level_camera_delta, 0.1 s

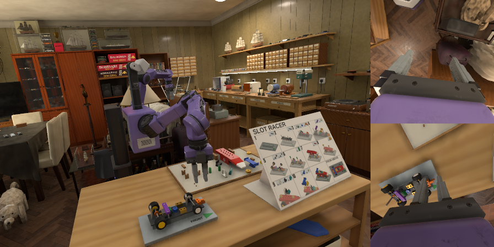R 22 377 670, 0 100 -1, 99 0 15, 25. L -156 204 1832, 0 100 0, -40 0 92, 94. Base. Camera 492, -2 24 97, 100 9 0

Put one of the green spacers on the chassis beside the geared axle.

R516507566501519500500 L500500500500500500500 B500500500
